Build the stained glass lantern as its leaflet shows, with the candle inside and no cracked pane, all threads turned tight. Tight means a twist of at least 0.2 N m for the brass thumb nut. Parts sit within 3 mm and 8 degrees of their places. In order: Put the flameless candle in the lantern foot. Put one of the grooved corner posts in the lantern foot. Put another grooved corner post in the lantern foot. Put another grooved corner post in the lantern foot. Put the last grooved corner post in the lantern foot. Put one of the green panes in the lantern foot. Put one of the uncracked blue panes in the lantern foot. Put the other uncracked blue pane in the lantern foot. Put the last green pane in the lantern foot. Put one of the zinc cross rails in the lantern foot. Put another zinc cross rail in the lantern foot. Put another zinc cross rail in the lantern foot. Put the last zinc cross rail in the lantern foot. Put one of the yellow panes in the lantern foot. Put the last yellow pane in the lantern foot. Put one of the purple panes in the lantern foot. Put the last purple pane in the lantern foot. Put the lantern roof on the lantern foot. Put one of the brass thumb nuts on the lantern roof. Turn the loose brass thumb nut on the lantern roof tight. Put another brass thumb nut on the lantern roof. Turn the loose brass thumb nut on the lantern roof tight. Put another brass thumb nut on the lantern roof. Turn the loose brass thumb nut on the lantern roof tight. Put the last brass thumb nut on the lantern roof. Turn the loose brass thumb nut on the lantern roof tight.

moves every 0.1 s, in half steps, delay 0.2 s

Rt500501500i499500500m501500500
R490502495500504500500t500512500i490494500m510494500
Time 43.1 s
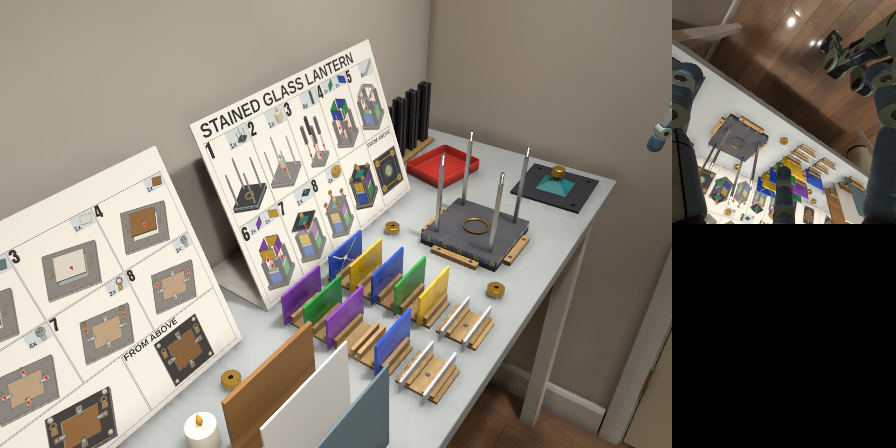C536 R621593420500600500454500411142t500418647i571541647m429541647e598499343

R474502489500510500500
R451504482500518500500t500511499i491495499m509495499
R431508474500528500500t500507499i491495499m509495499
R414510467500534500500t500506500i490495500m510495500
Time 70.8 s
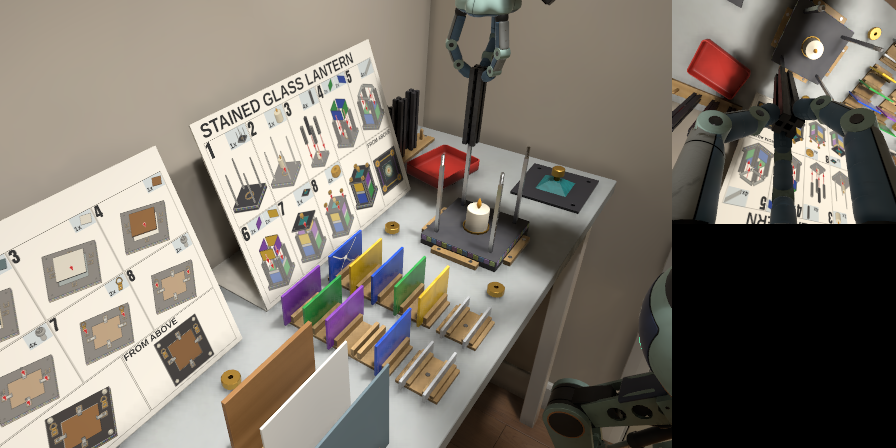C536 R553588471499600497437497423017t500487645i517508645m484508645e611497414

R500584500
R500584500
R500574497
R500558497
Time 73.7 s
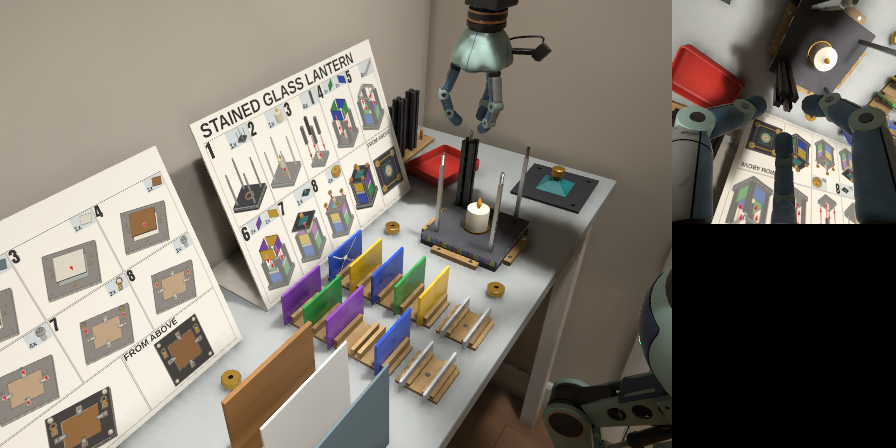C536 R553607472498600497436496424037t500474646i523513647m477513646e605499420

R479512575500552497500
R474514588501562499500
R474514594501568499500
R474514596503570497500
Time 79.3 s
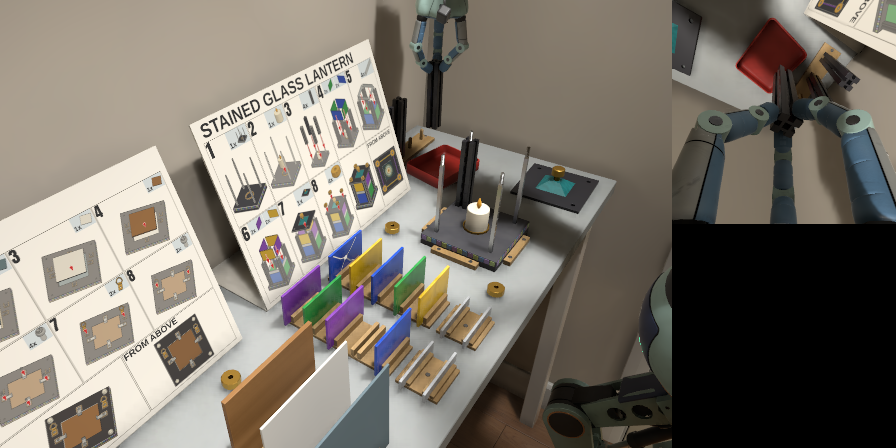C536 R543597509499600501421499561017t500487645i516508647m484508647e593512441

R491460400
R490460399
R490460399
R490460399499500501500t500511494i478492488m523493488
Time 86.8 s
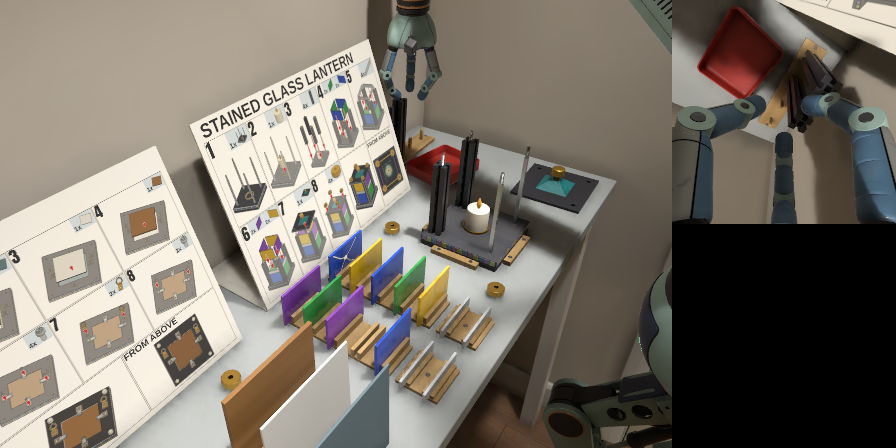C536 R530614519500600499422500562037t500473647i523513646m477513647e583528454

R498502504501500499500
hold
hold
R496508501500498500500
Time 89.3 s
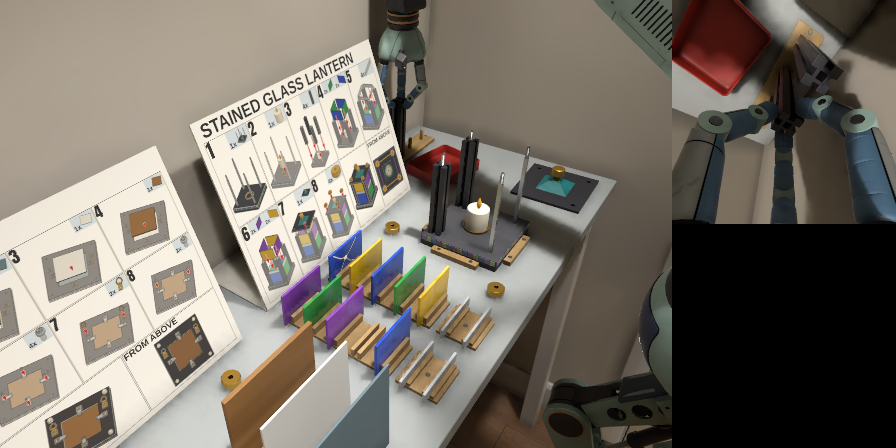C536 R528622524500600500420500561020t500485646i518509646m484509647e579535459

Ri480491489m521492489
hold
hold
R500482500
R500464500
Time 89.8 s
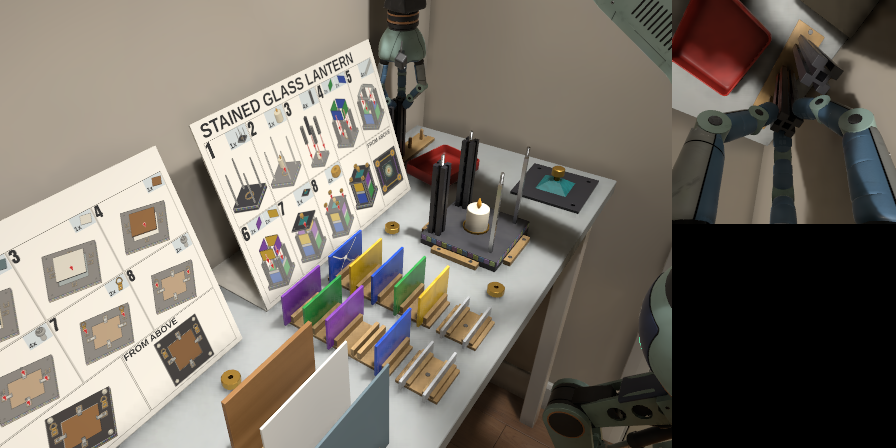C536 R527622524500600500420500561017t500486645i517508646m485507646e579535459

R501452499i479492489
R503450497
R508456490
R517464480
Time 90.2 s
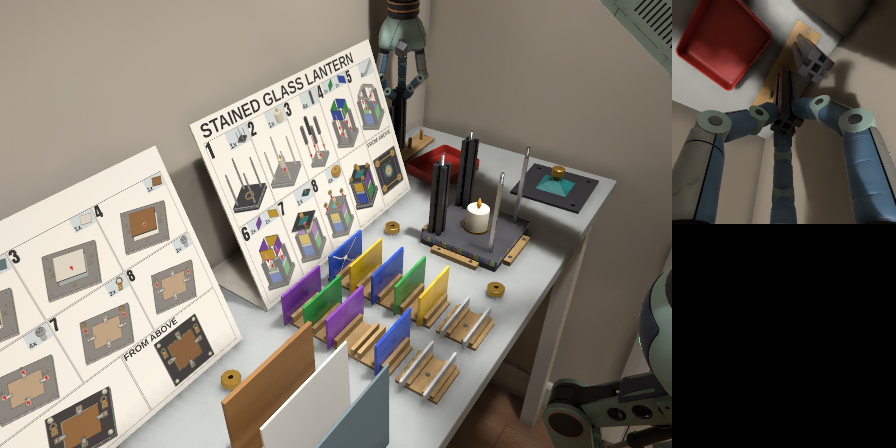C536 R528615524500600500420500561017t500486645i517508646m485507646e580533458

R533470459t500511494m522492488
R547472441
R555468429
R559466422
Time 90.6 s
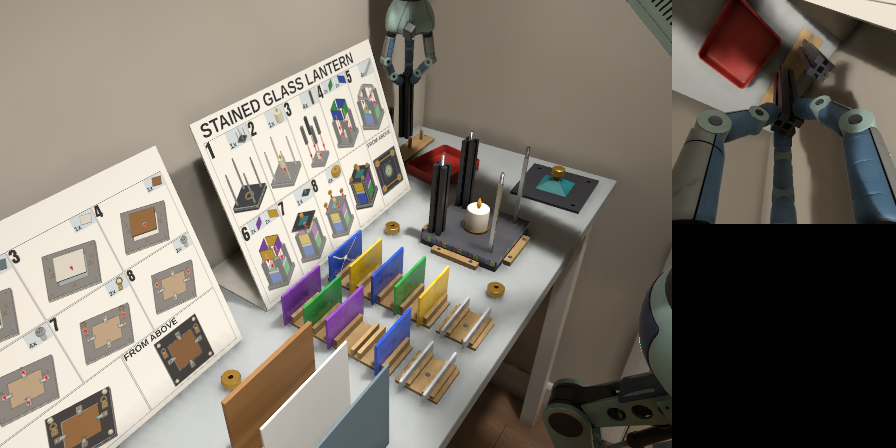C536 R532607519500600500420500561017t500487645i517508646m485507646e584525452

R562466420
R562466420i478492489m522493489
R562464417
R559462417
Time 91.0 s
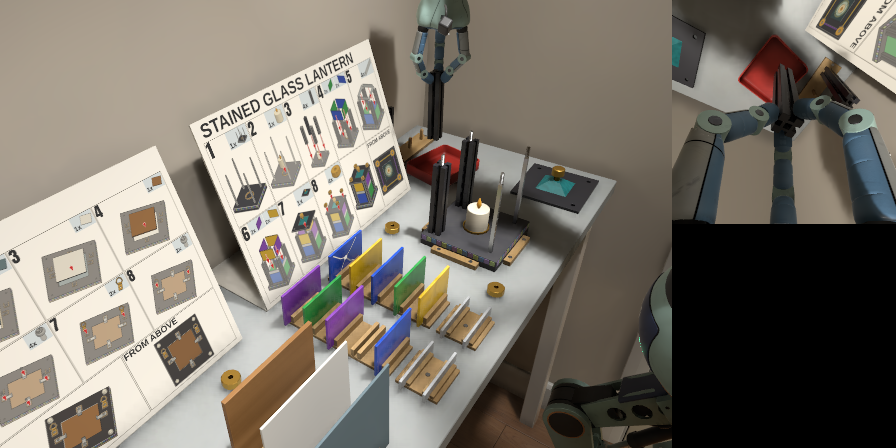C536 R544600503500600501420499561017t500487645i517508646m485508646e595509437

R555460418
R554458419499500501500t500510495i478492488m523493488
R549454418
R545450416
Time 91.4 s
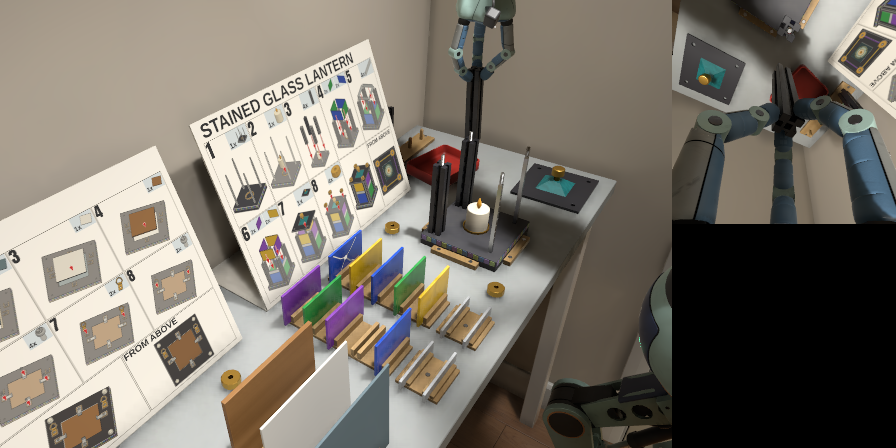C536 R558592484500600501420499561017t500487645i517509646m485508647e607498420

R541448420500500500500
R536450427
R529460439499502501500
R521474454
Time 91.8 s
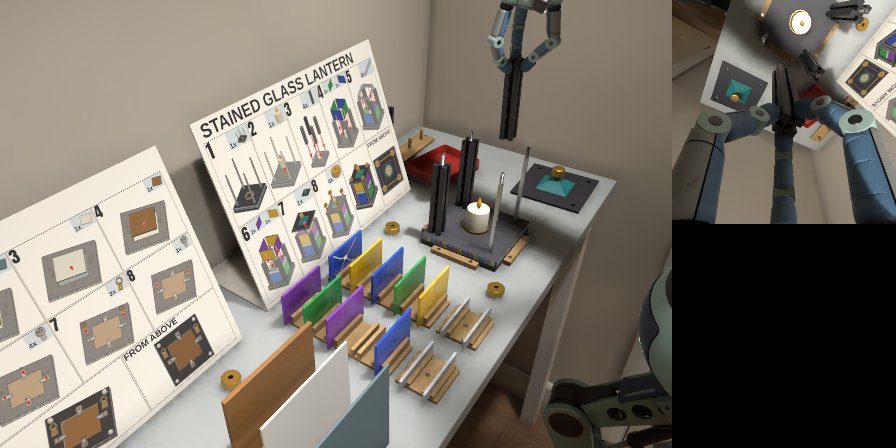C536 R568582466498600502420497561017t500487645i517509646m485508647e622494401

R513496472
R506510486
R502510496t500509496i478493488m523494488
hold
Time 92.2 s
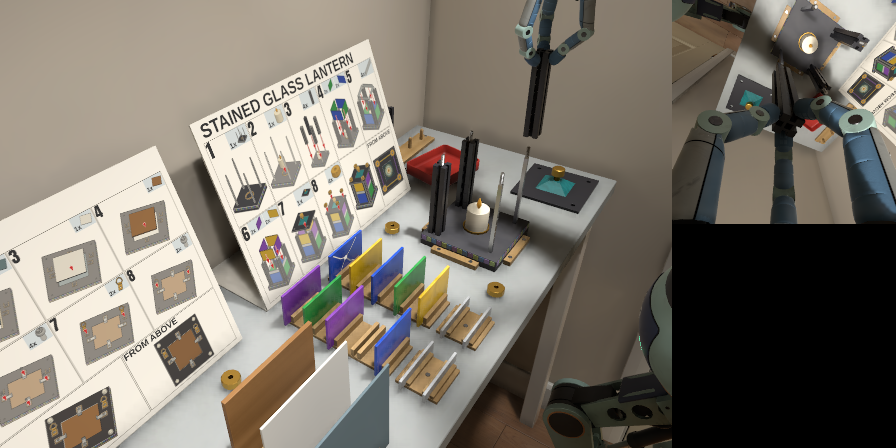C536 R573576455497600502421497561017t500487645i517509646m485508647e631494392

R500500500
hold
R500502500
R497508506500504500500
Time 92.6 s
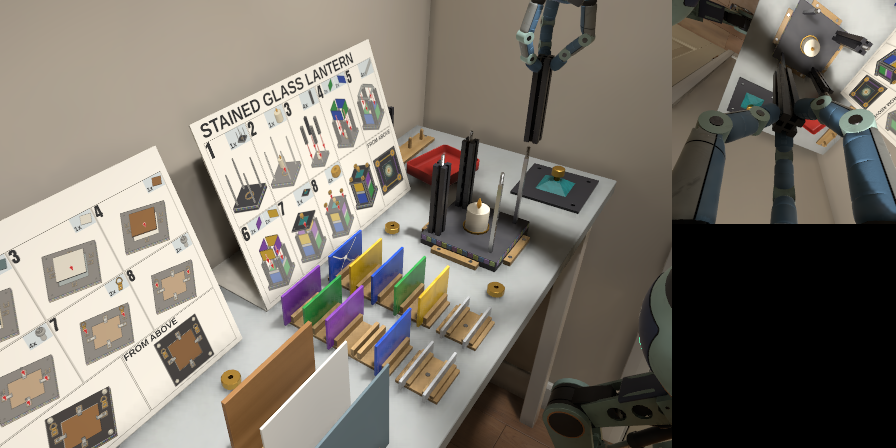C536 R574578455497600501421497561017t500488645i517509646m485509647e631494392

R495516510500508500500
R495518507500506500500
R499514501t500507497i477493488
R501512499
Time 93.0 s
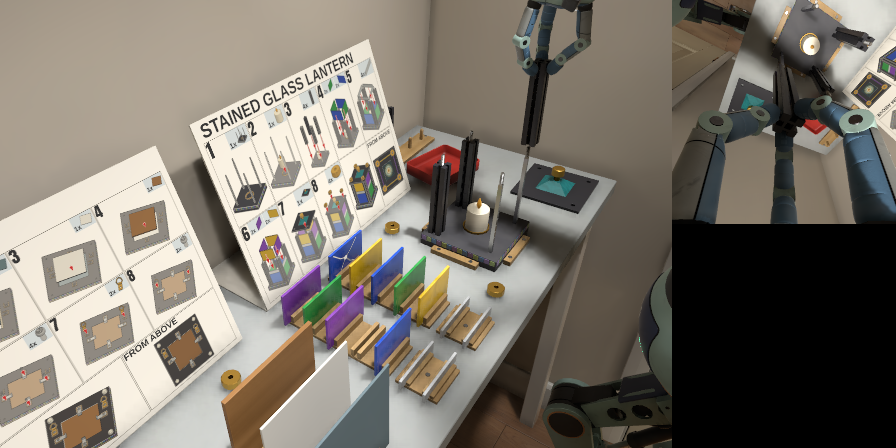C536 R573580456497600501423497564017t500488645i517509646m485509647e630494393

R500512500
R500508500
hold
R500500500
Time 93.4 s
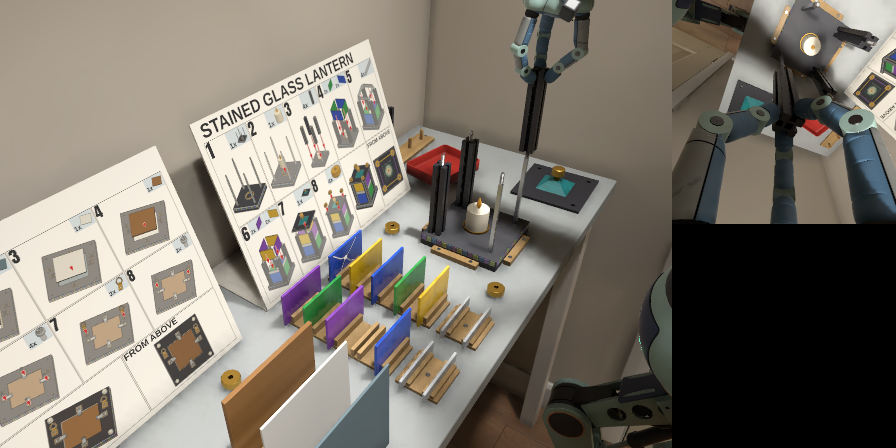C536 R573583456497600501424497564017t500487645i517509646m485509647e629494394

hold
R500502500
R503512497503500503500
R503524494506500503500
R503534494506500503500
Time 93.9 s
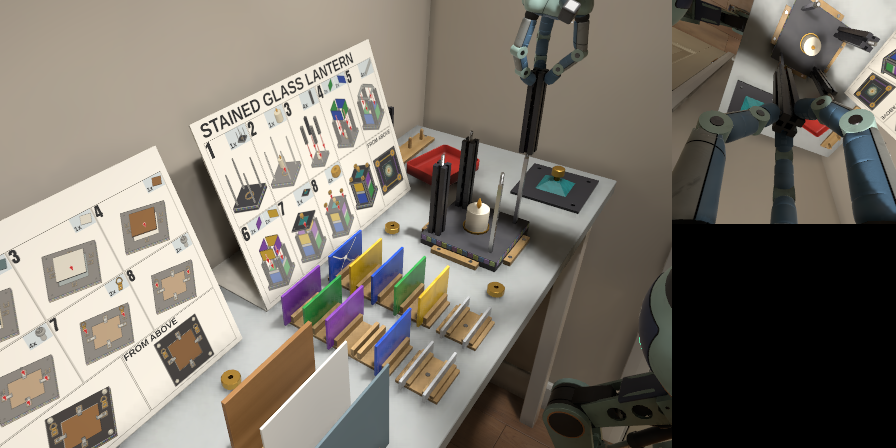C536 R573584456497600501423497564017t500487645i517509646m485509647e629494394

R503544494
R502560496501500501500
R500574500t500506497i476493487m524494487
R500584500
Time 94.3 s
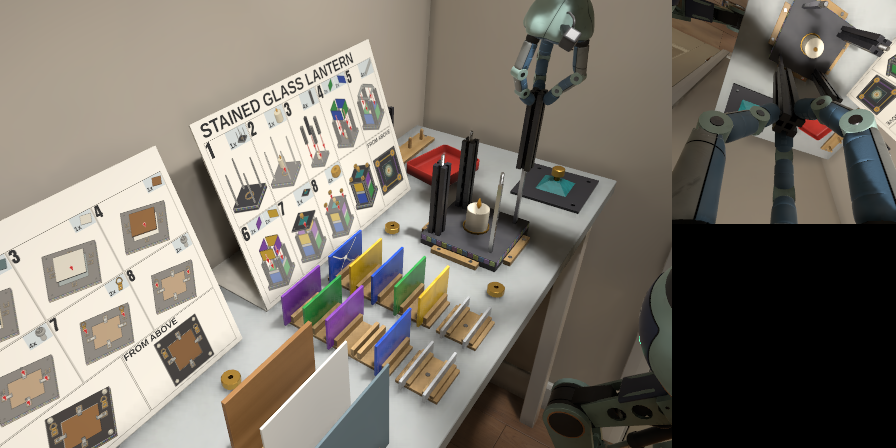C536 R574592455495600504424494564017t500487645i517509646m485509647e630494394

R500584500
R500574500i476494487
R499558499m524495487
R499542499
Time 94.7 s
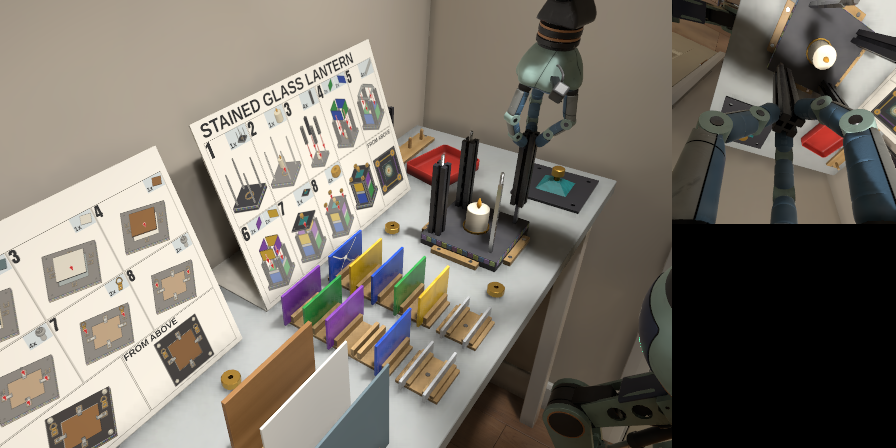C536 R574611455495600504424494564017t500487645i517509646m485509647e623494401

R499528499
R499512499t500505497
hold
hold
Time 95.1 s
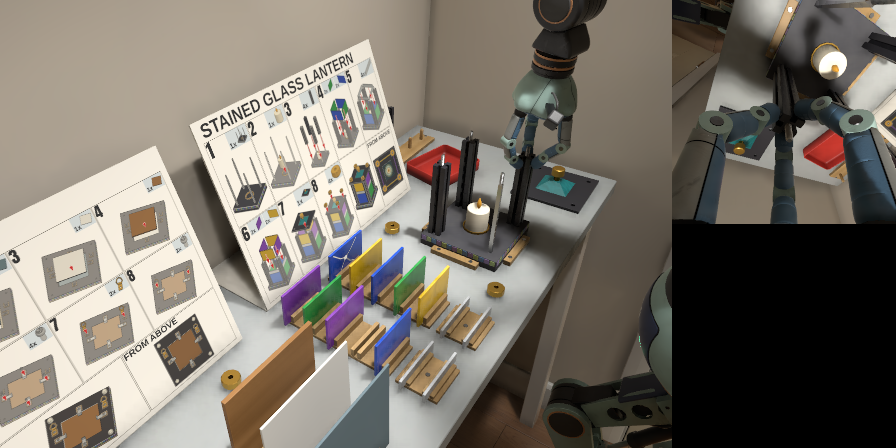C536 R574619455495600505424493564017t500488645i517510646m485509647e618495407

Rt500503499i487496495m512496495
Rt500500501i499500500m501500500
Rt500498500i502501500m498501500
Rt500496500i504502500m497503500
Rt500490500i507504500m494505500
R500500500t500489501i507504500m494505500
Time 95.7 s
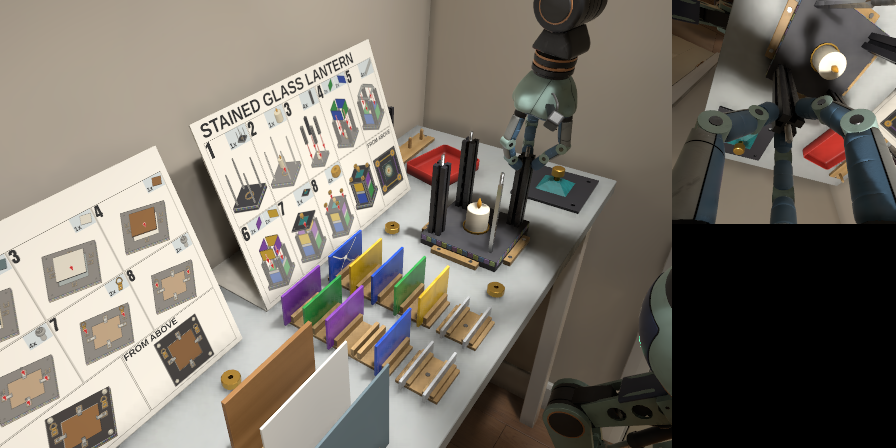C536 R573619455495600505424493564021t500486646i518510647m482509647e618495407

Ri502502500m496503500
hold
Rm500500499
hold
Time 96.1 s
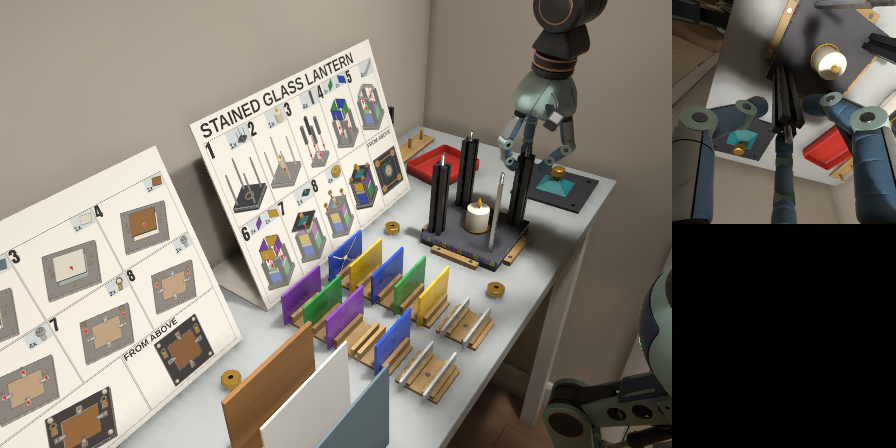C536 R573619455495600505424493564037t500475646i524514647m477514647e617495407

hold
R500482500
R500464500t500499500
R500450500
R500446503500498500500
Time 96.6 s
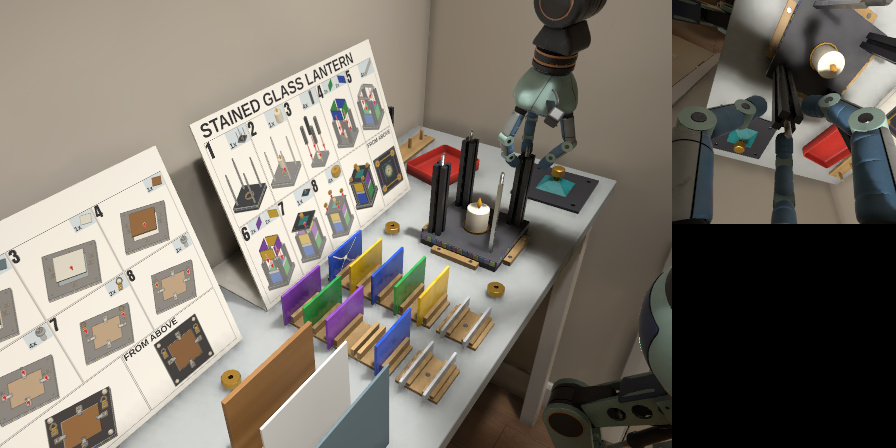C536 R573616455495600505424493564036t500474646i522513647m477513646e618494406

R498460513499492499500i501500500
R496480525497486497500
R491496546497474494500
R484506566496460493500
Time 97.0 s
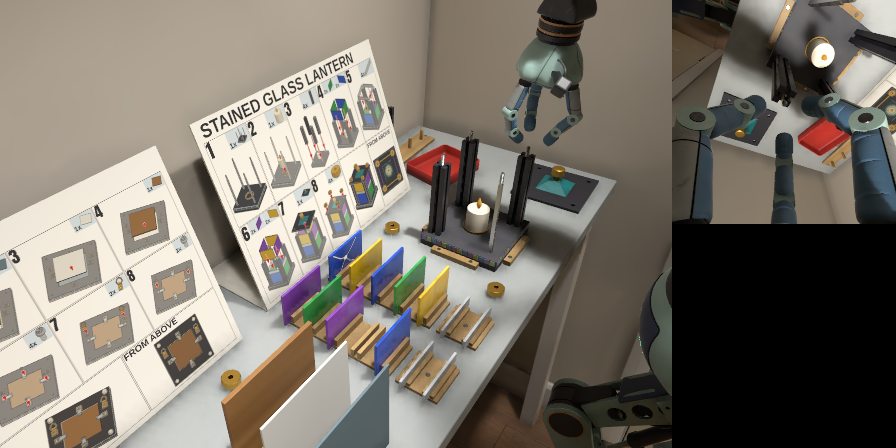C536 R573607457495600504421494561037t500473646i523513647m477513646e623494401

R468510580496448493500
R449512584497442494500
R435512577500440497500
R427512571500442500500
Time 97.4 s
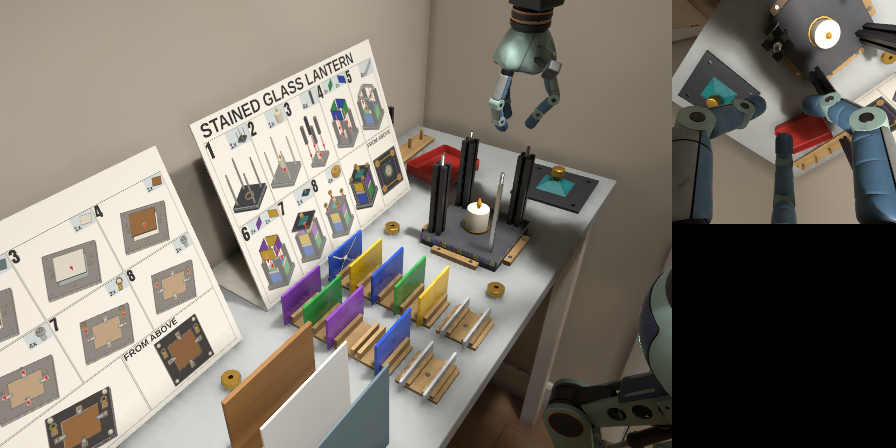C536 R568608472499600500405500532038t500473646i523513647m477513646e613496412

R423512570501442501500
R420512570501442501500
R421510568501444501500
R420512570501442501500
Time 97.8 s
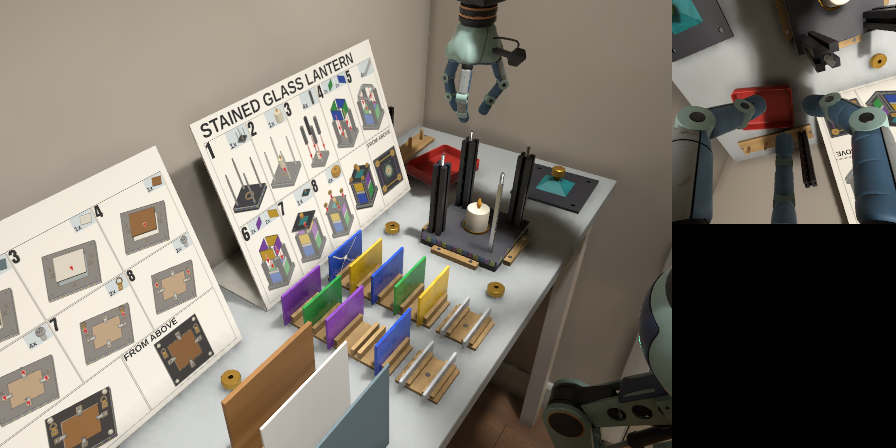C536 R552610488500600499401500487038t500473646i523513647m477513646e600503428

R423512570501442501500
R424510568501444501500
R427510563503448503500
R436510555503454503500
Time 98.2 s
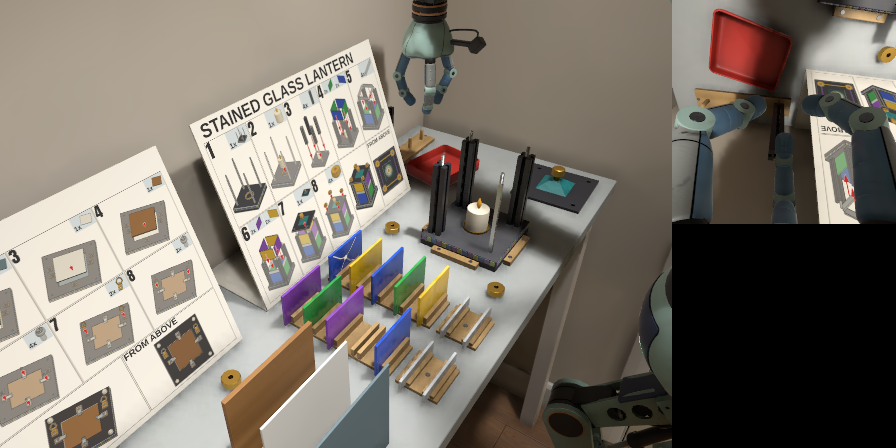C536 R535612503501600499416500446038t500473646i523513647m477513646e588515442

R454506539501466501500
R470504527501478501500
R485502513501490501500
hold
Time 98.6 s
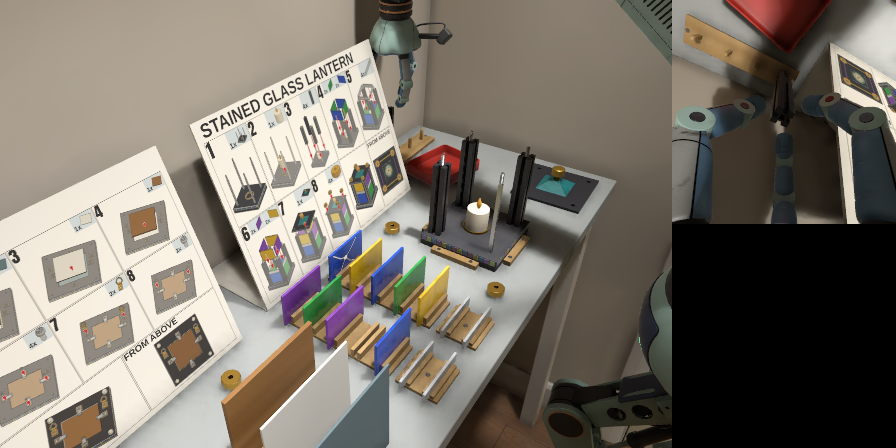C536 R522614514501600499436500423038t500473646i523513647m477513646e579528452

hold
hold
R496508498500498500500
R490518498500496500500
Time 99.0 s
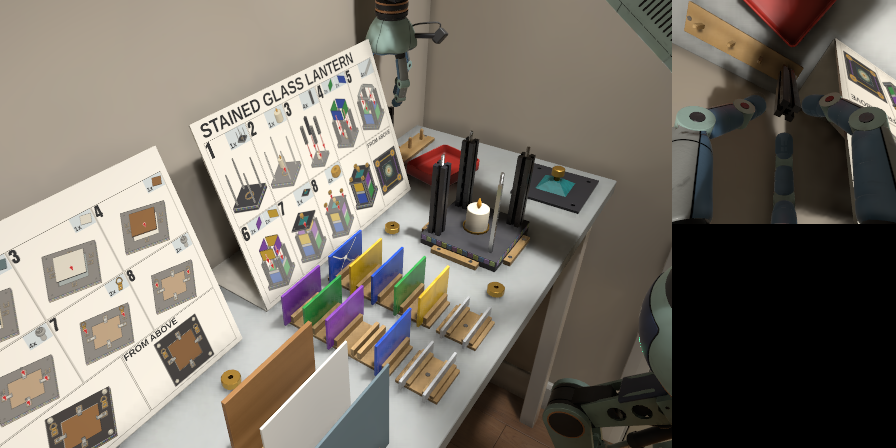C536 R521614515500600500438500421038t500473646i523513647m477513646e578530453

R492524500
R497524500
R500524497
R499520499
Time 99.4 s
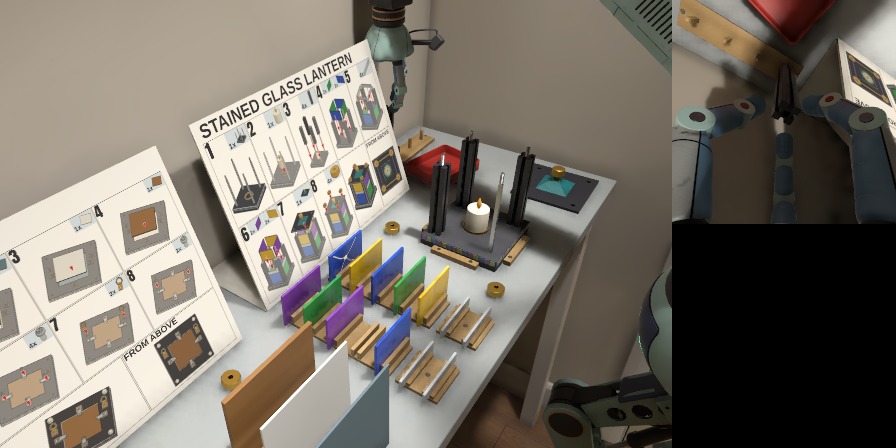C536 R520618515500600500440500420038t500473646i523513647m477513646e577532453

R500512500
hold
hold
Rt500505500i496498500m503498500
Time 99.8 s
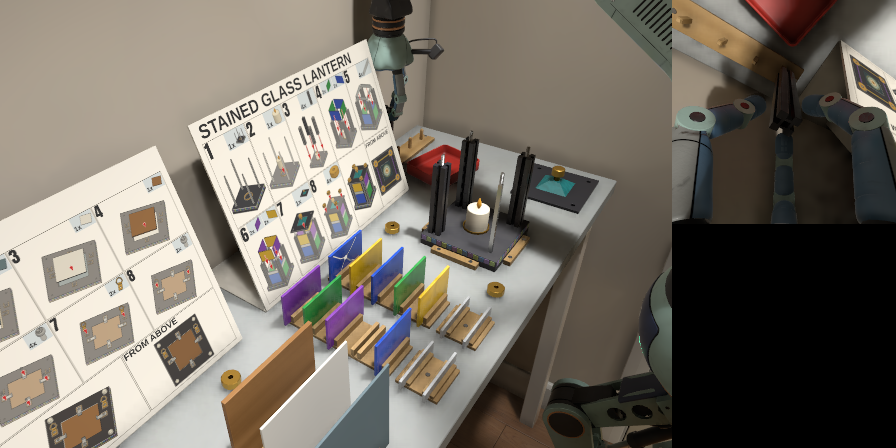C536 R520622514500600500439500420038t500473646i523513647m477513646e576533454

hold
Ri496498500
Rt500505500i496497500m503498500
Rt500505500i496497500m503498500
Ri496497500m503498500
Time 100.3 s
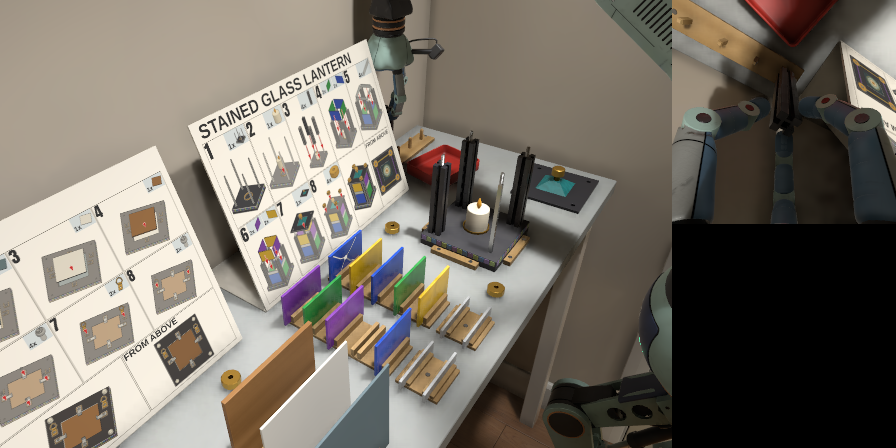C536 R520621514500600500439500420030t500478646i520512647m480512646e576533454

Rt500505500i495498500m504498500
Rt500505500i499500500m500501500
Rt500501500i498500499m501500500
Rt500504497i491495495m508495496
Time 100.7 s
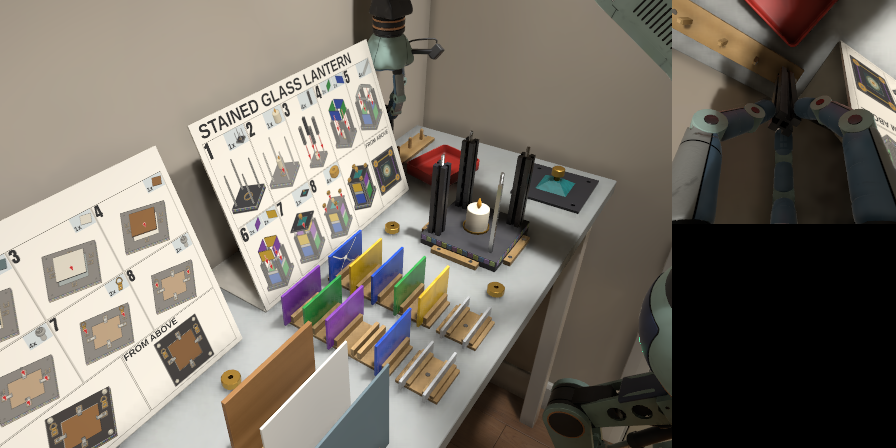C536 R520621514500600500439500420023t500483647i517509647m482510647e576533454

Rt500509495i483490491m516490492
Rt500513493i479488488m521489489
Ri480490489
hold
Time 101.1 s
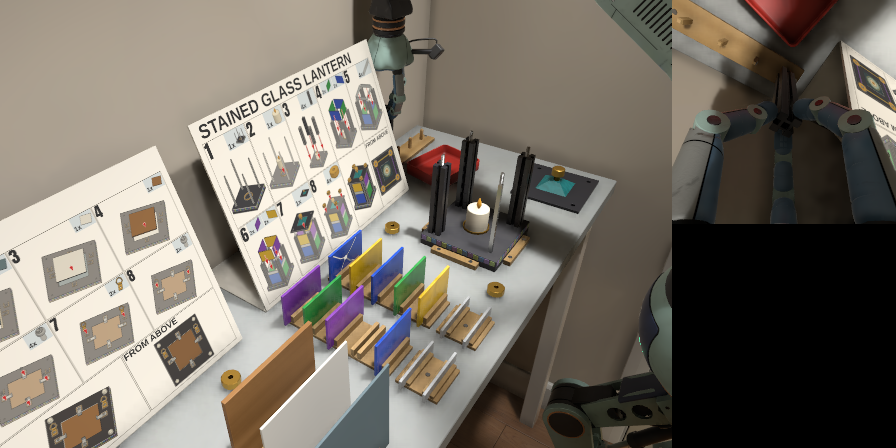C536 R520622514500600500439500420019t500485646i516508646m482509646e576533454

Rm519492490
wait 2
R499484499
R499466499
R500454500
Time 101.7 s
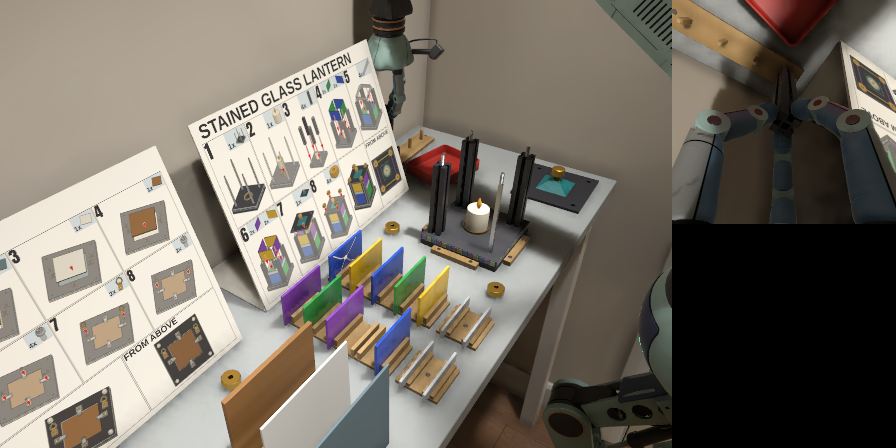C536 R520621514500600500439500420018t500486645i515507646m483508646e576533454

R503448500
R510436502
R517424501i480492489m520493490
R523414495
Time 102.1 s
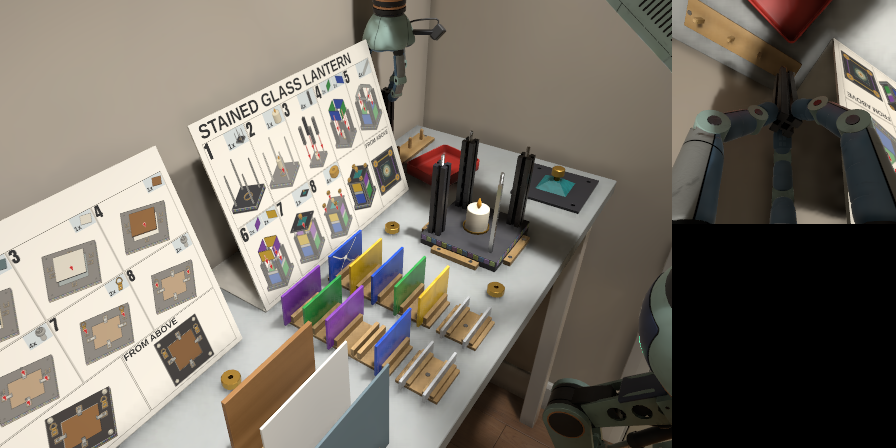C536 R520611514500600500439500420017t500486645i515507646m483508646e578530453

R528410486
R534424466
R540442445
R542462424
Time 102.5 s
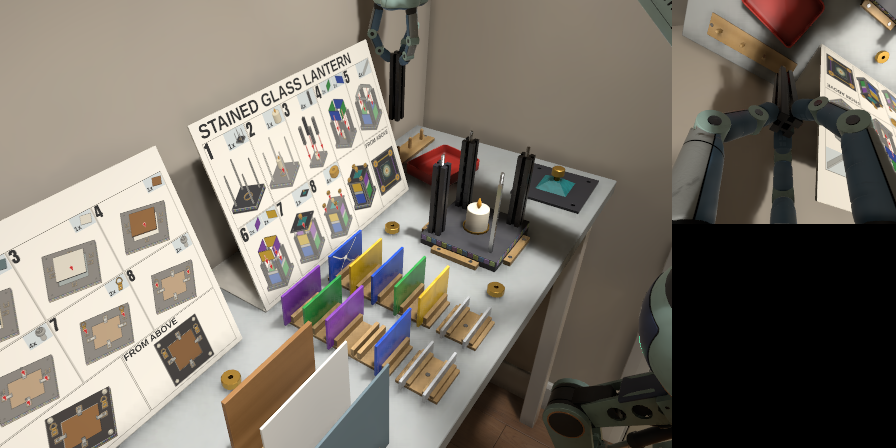C536 R526592512500600500439500420017t500486645i515508646m483508646e583523449

R544480412
R542484406
R540484404m520494489
R537484404
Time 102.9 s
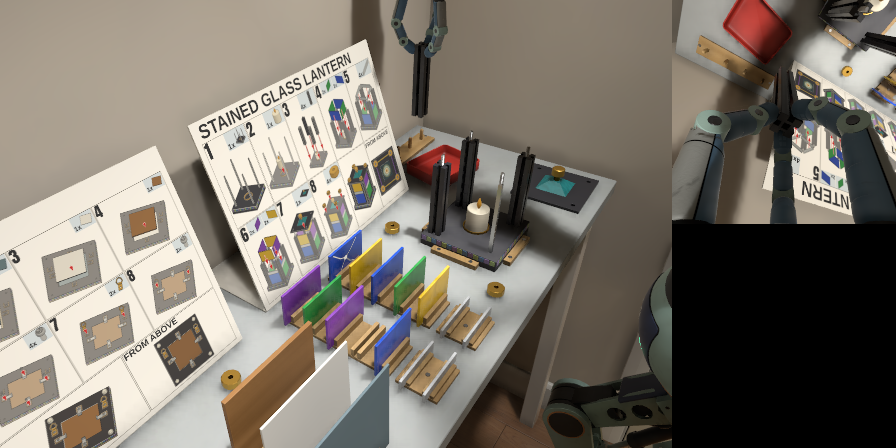C536 R535585495499600501439500420017t500486645i515508646m483508646e593509435

R536482403497500500500
R536482406
R536482403
R536482403497500500500
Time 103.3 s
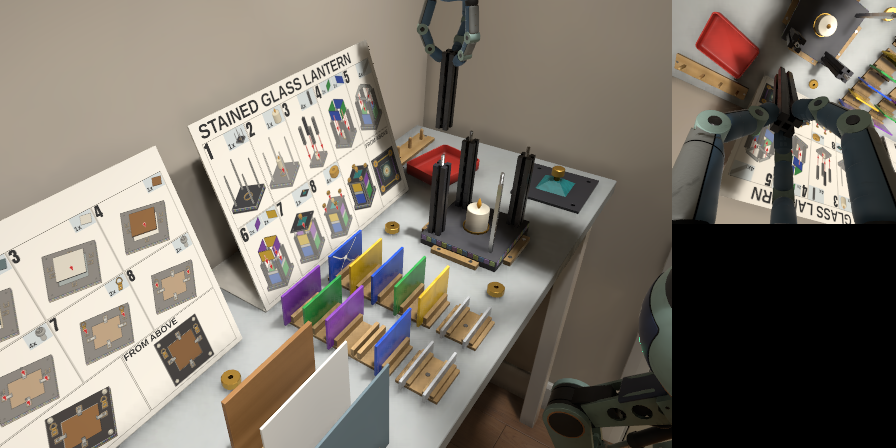C536 R544581474499600500439500421017t500487645i515508646m483509646e605499419

R535482404
R533480405496500498500
R531482412
R526488425496500501500
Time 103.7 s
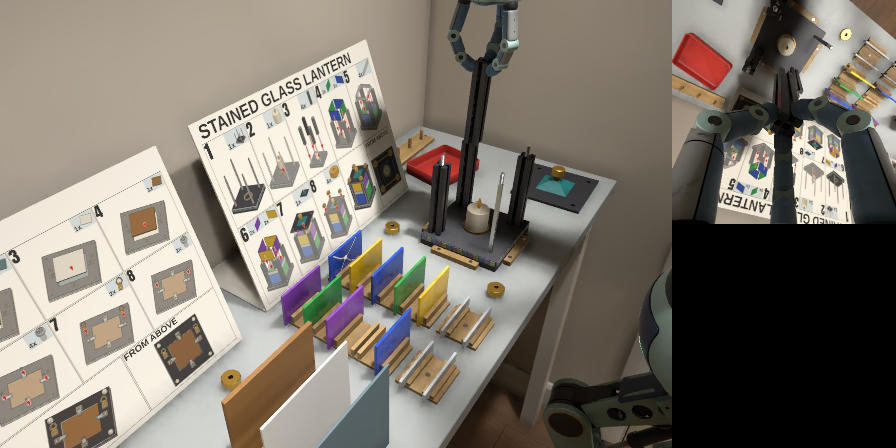C536 R552577453499600500439499421017t500487645i516508646m483509646e620494406

R520494442i479492489m521494490
R512506465
R505518482
hold
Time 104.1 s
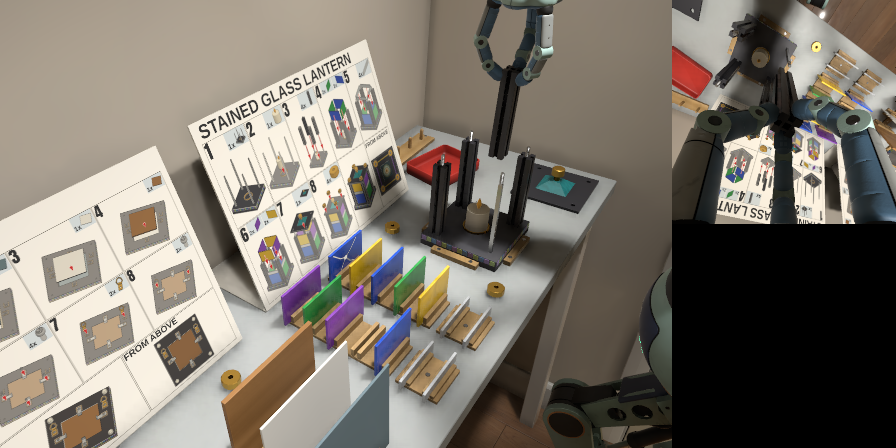C536 R558576438498600498439498421017t500487645i516508646m484509646e632493399

R500504500
R500500500
hold
Rt500509495i478492488m521494489
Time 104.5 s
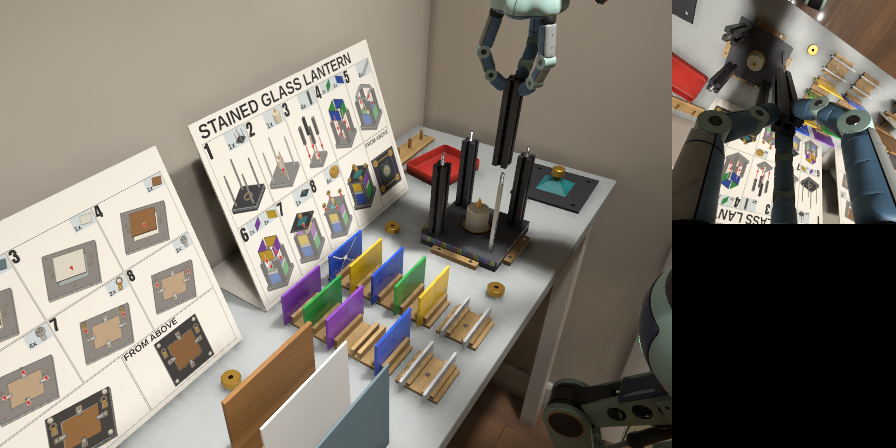C536 R558578436499600498439497421017t500487645i516508647m484509646e633493399

R502508496500502500500
R505516490500504500500
R505516493
R501514499500502500500
R500514500
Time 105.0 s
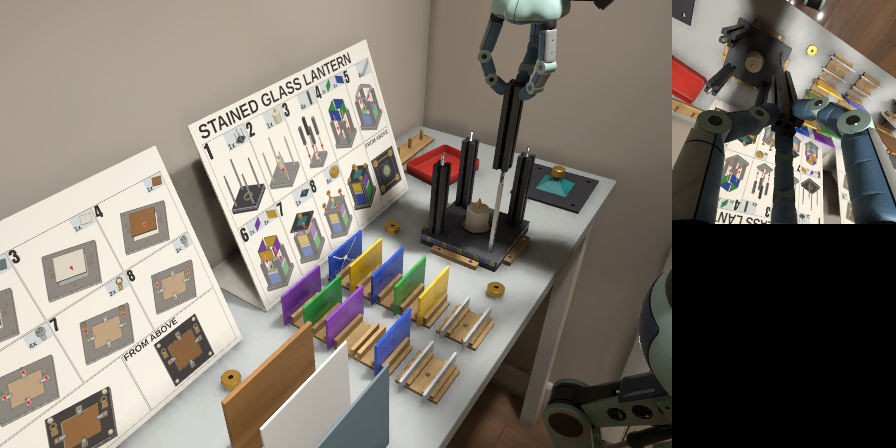C536 R558580435499600498438497422017t500487645i516509647m484509646e634493399

R500512500
R500508500
hold
hold
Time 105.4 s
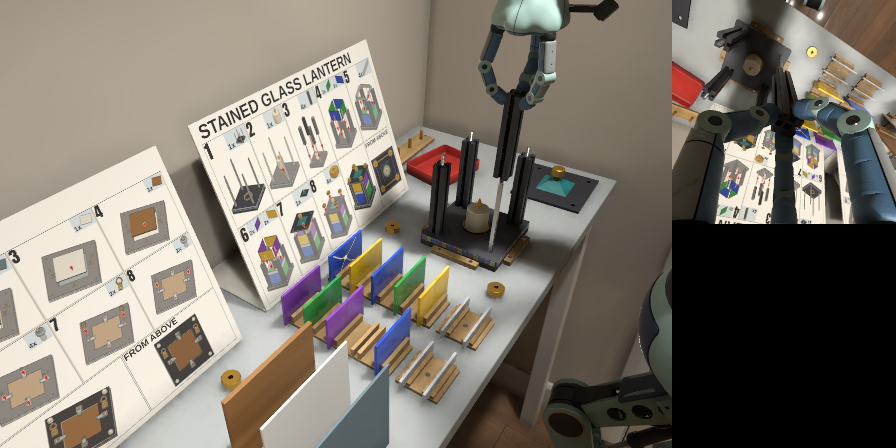C536 R559583435499600498437497422017t500487645i516509647m484509646e633493400

Rt500508497i478492488m522494489
R500500500
R500512503499500501500
R501526504497500500500
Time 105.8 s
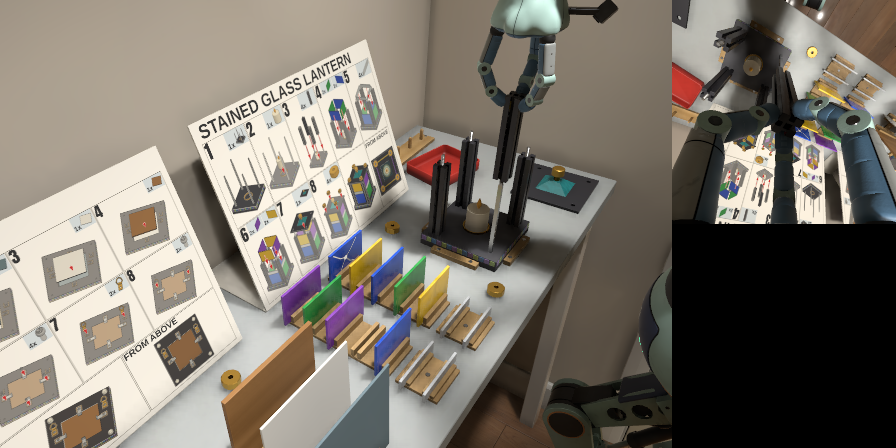C536 R559583435499600498437497422017t500487645i516508647m484509646e633493400

R501536504496500498500
R500544503497498500500
R500558503
R500576500499500501500
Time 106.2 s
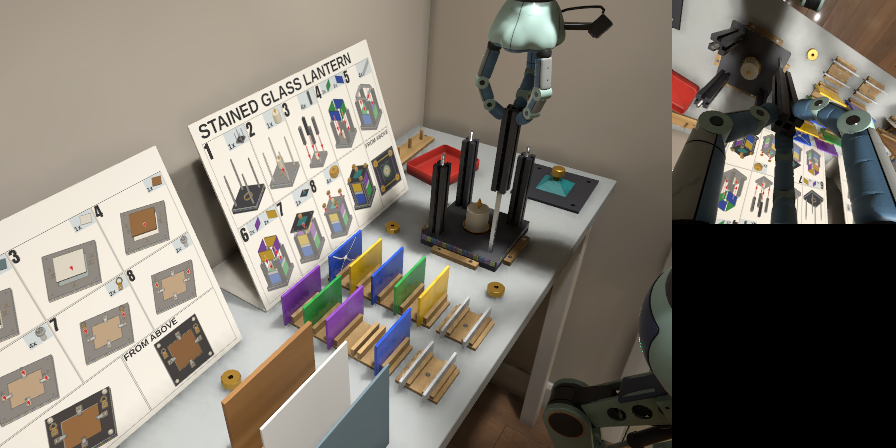C536 R559589436499600495438496422017t500487645i516509647m484509646e630493401

R499584499
R499582499
R501574499
R500558497
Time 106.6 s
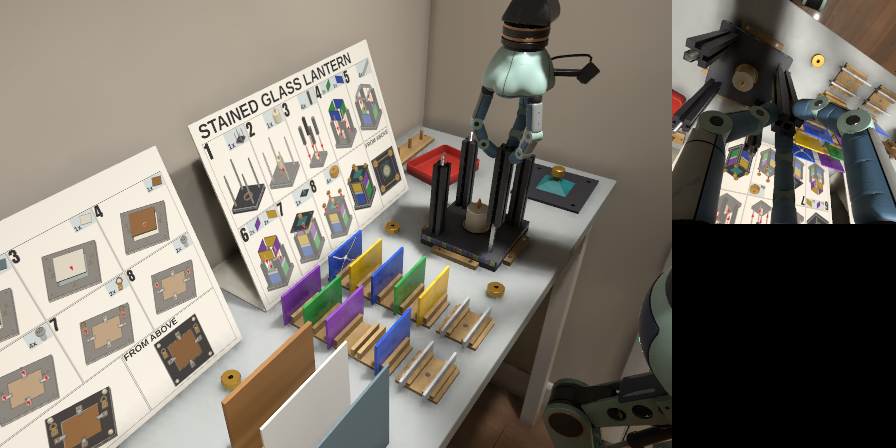C536 R558606436499600494438495422017t500487645i516508647m484509646e623494405

R499540499
R499526499t500507496i477493488m522495489
R500514497
hold
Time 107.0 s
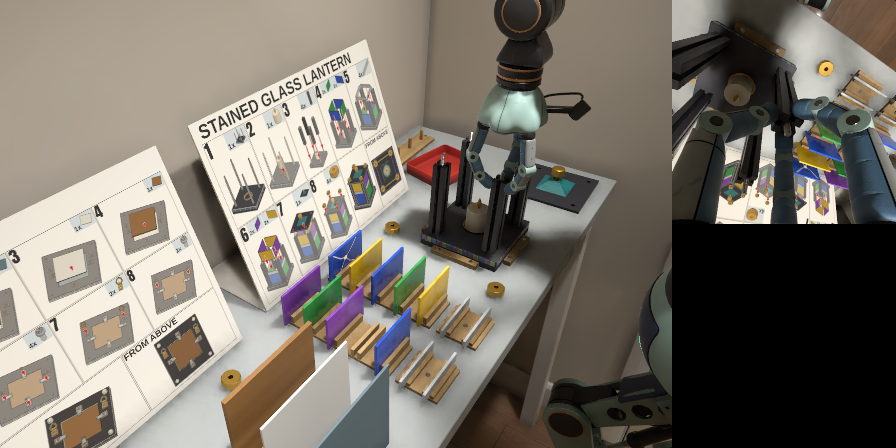C536 R558618436498600495438495422017t500487646i516508647m484509646e615495409

hold
R499502499t500505497i483494491m516495492
Rt500502499i494498498m506499498
Rt500499500i501501500m499501500
Rt500497500i503502500m497502500
Rt500495500i504503500m496503500
Rt500489501i506505500m493505501
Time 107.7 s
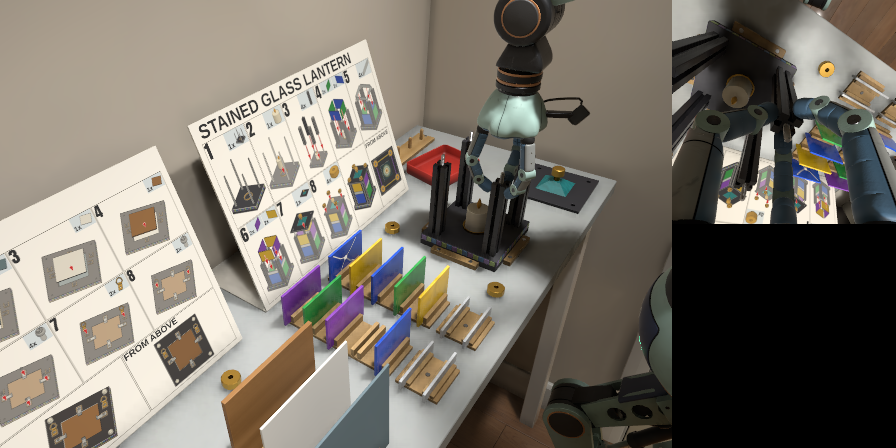C536 R558619436498600495438495422020t500485645i517509647m482509646e614495410

Ri505504500
Ri503502500m498501501
Rm501500500
hold
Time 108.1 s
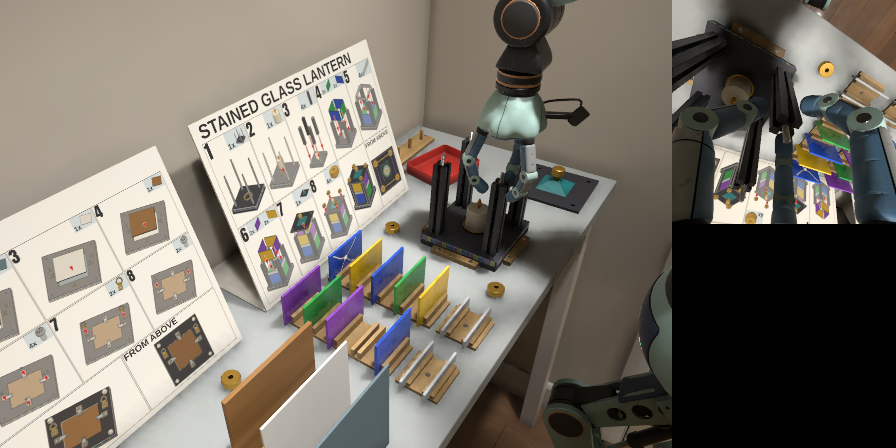C536 R558619436498600495438495422036t500475646i523513647m476514647e613496410

hold
R500482500
R500462500t500504500i495498500m504497500
R500444500
R500436500t500504500i495498500m504497500
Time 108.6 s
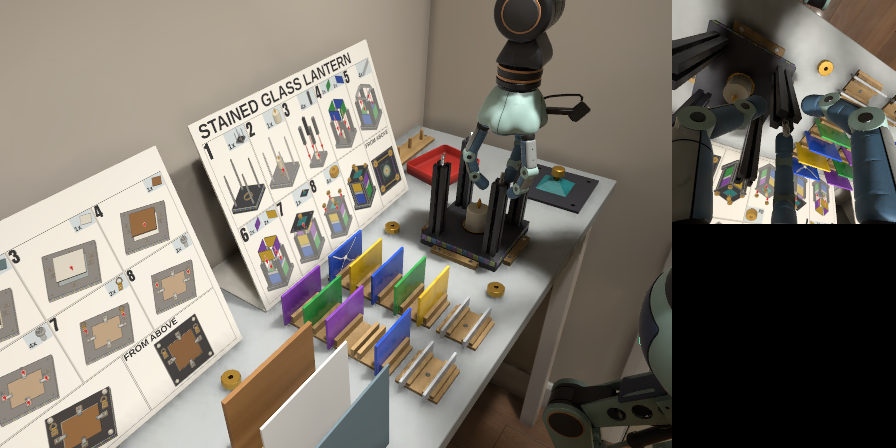C536 R558616436498600495438495422036t500474646i523513647m477513647e615495409

R494448497500494500500t500504500i495497500m505498500
R488472492500484500500t500504500i497498500m504498500
R475500485501470499500t500503499i495497498m505497498
R462526475503454500500t500502500i499499500m501499500
